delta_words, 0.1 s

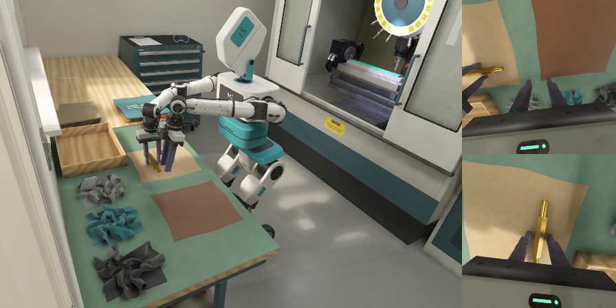R -302 822 1262, 0 100 0, -86 0 -50, 44. L -203 707 1059, -18 98 -11, 50 0 -87, 40. Base. Camera 837, 4 51 86, 100 -8 0

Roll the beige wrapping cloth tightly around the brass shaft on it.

R left 1 up 6 away 1 tipaway 0 L left 1 down 1 B500500500
